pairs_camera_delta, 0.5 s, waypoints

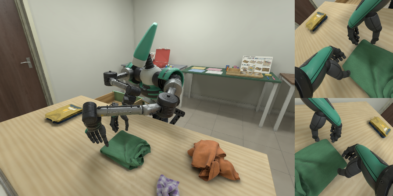R -144 170 744, 17 97 16, -98 15 15, 45, tips 15 17 125, 21 77 126, 4 77 126, -12 77 122, -28 80 109. L -206 209 654, 27 90 33, 56 14 -82, 45, tips 15 -16 125, 21 -77 125, 3 -77 125, -13 -77 122, -27 -80 110. Base. Camera 1286, -1 -92 -38

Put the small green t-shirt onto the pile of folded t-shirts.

R: position x=-11 y=+28 z=+17 rotation rx=+1.4 ry=-0.9 rz=+2.3 grip=+1 thumb thumb_x=+0 thumb_y=+0 thumb_z=+0 index index_x=+0 index_y=+0 index_z=+0 middle middle_x=+0 middle_y=+0 middle_z=+0 ring ring_x=+0 ring_y=+0 ring_z=+0 little little_x=+0 little_y=-1 little_z=+0 | L: position x=-5 y=+28 z=+20 rotation rx=+1.3 ry=-0.7 rz=+2.0 thumb thumb_x=+0 thumb_y=-1 thumb_z=+0 index index_x=+0 index_y=+0 index_z=+0 middle middle_x=+0 middle_y=+1 middle_z=+0 ring ring_x=+0 ring_y=+0 ring_z=+0 little little_x=+0 little_y=+1 little_z=+0 | base forward=+0 left=+0 turn_left=+0.0
